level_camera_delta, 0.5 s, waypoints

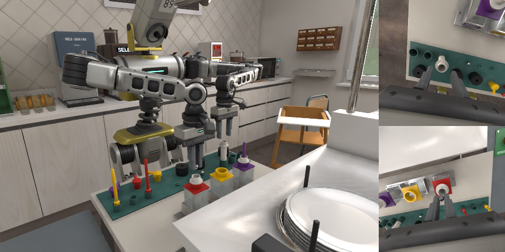R 11 306 609, 0 100 1, -80 0 -60, 13. L 136 325 912, 0 100 0, -80 0 -60, 44. Base. Camera 1279, -1 30 95, 100 2 0

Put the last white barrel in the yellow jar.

R501508497499501501497 L500499500500501501500 B500500500
